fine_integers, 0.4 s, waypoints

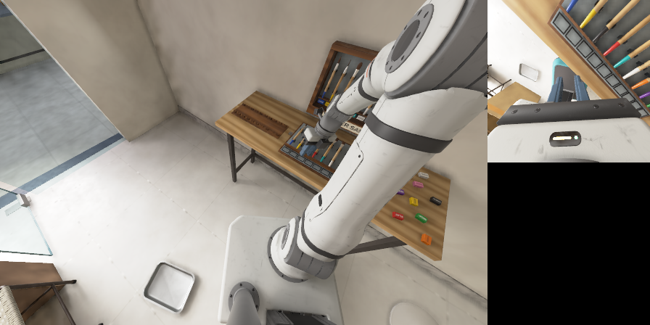R 428 -74 108, -5 19 -98, 23 -95 -20, 22. Base. Camera -6 156 655, 55 4 -83, 8 -100 0
42826,-7431,10832,-29230,-3542,374,2234,0,0,0

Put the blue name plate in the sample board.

42842,-7631,10832,-29260,-3559,354,2234,-273,440,-2289
